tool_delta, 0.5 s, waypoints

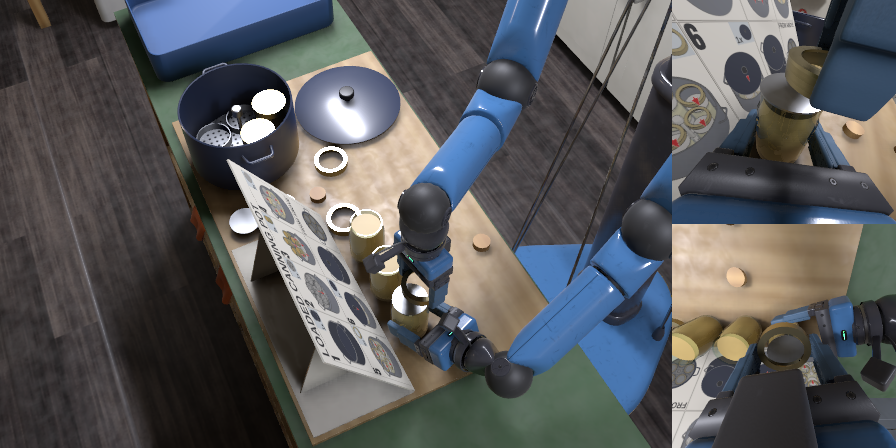R 72 1148 669, 1 100 1, 58 1 -82, 70. L 52 1237 656, -66 32 67, 71 0 70, 68. Base. Camera 1288, -5 82 57, 100 6 0

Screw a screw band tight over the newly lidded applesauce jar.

R490498502497499494490 L500500500500500500490 B500500500
